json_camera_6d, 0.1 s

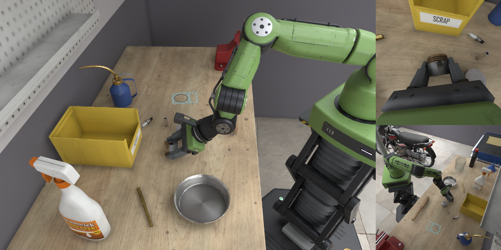R -51 74 898, -68 40 62, -6 -86 50, 49. Camera 687, -5 -74 -68
{"arm": {"position": [-0.051, 0.074, 0.898], "rotation": [-0.731, -0.305, -0.610, -0.055, -0.865, 0.499], "gripper": 0.049}}

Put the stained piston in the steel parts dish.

{"arm": {"position": [-0.051, 0.075, 0.899], "rotation": [-0.732, -0.304, -0.610, -0.056, -0.865, 0.498], "gripper": 0.037}}
